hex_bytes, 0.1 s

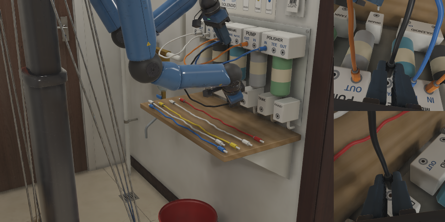R 237 504 1478, 15 67 73, -37 -64 67, 13. L 211 278 1526, 42 87 25, -50 0 87, 13. Base. Camera 590, -1 34 94, 100 2 0

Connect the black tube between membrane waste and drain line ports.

7C57DC81F7F97FF7EDFF07CB81A82080A82D80BFFF800800800
